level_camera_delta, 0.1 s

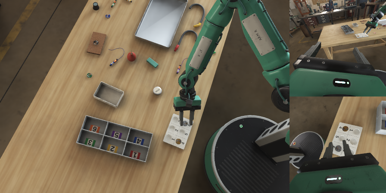R 245 1171 303, 6 71 -70, -100 -1 -9, 33. L 515 973 -175, -90 21 39, 44 31 84, 110. Base. Camera 1945, 5 94 34, 100 -5 0

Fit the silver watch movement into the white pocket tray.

R501504504500501500500 L500500500500500500500 B500500500
